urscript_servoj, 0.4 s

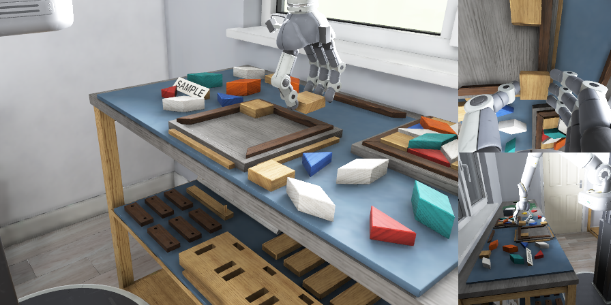R joints 6 48 -30 105 41 37 -75, 563 -264 106, 14 -1 -99, 99 -6 14, 53, tips 0 -39 175, 30 37 178, 0 37 178, -30 37 178. Torso joints 860. Base. Camera -117 -844 375, 57 71 -42, 78 -63 0
servoj([0.0997, 0.8463, -0.5199, 1.8390, 0.7231, 0.6543, -1.3171])
rq_move(166)
set_thumb([0.000, -0.039, 0.175])
set_index([0.030, 0.037, 0.178])
set_middle([0.000, 0.037, 0.178])
set_ring([-0.030, 0.037, 0.178])
set_torso([0.860])
set_base([0.000, 0.000, 0.0000])

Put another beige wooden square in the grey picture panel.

servoj([0.1354, 0.8264, -0.4744, 1.8909, 0.7563, 0.6027, -1.3866])
rq_move(190)
set_thumb([0.000, -0.029, 0.173])
set_index([0.030, 0.033, 0.177])
set_middle([0.000, 0.031, 0.177])
set_ring([-0.030, 0.031, 0.177])
set_base([0.000, 0.000, 0.0002])
